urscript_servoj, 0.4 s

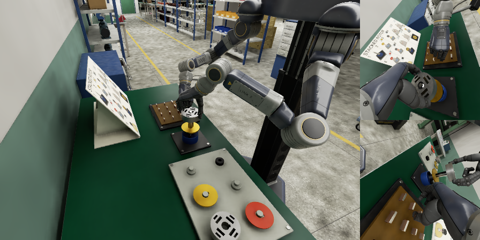R joints 72 50 -98 101 74 -55 -74, 452 -150 45, 40 0 -92, 0 100 0, 20, tips 15 22 124, 16 71 125, 6 43 74, -10 40 66, -21 39 60. L joints 32 55 -70 98 59 -75 -4, 479 20 148, -1 0 -100, -54 84 0, 72, tips 15 -3 125, 24 -90 126, 7 -91 125, -10 -43 56, -22 -42 51. Torso joints 606. Base. Camera 745 612 564, -28 -77 -58, -94 35 -1
servoj([1.2537, 0.8691, -1.7100, 1.7704, 1.2883, -0.9567, -1.2877]) # right
rq_move(202) # right
set_thumb([0.015, 0.022, 0.124]) # right
set_index([0.016, 0.071, 0.125]) # right
set_middle([0.006, 0.043, 0.074]) # right
set_ring([-0.010, 0.040, 0.066]) # right
set_little([-0.021, 0.039, 0.060]) # right
servoj([0.5601, 0.9643, -1.2130, 1.7137, 1.0263, -1.3013, -0.0700]) # left
rq_move(63) # left
set_thumb([0.015, -0.003, 0.125]) # left
set_index([0.024, -0.090, 0.126]) # left
set_middle([0.007, -0.091, 0.125]) # left
set_ring([-0.010, -0.043, 0.056]) # left
set_little([-0.022, -0.042, 0.051]) # left
set_torso([0.606])
set_base([0.000, 0.000, 0.0000])

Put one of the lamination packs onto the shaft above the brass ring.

servoj([1.2569, 0.8572, -1.7220, 1.7553, 1.2837, -0.9452, -1.3039]) # right
rq_move(201) # right
set_middle([0.006, 0.044, 0.074]) # right
servoj([0.5832, 0.9173, -1.2615, 1.6945, 0.9917, -1.2478, -0.1002]) # left
rq_move(103) # left
set_thumb([0.018, -0.049, 0.116]) # left
set_index([0.022, -0.066, 0.124]) # left
set_middle([0.006, -0.067, 0.120]) # left
set_little([-0.021, -0.042, 0.051]) # left
set_base([0.000, 0.000, 0.0001])
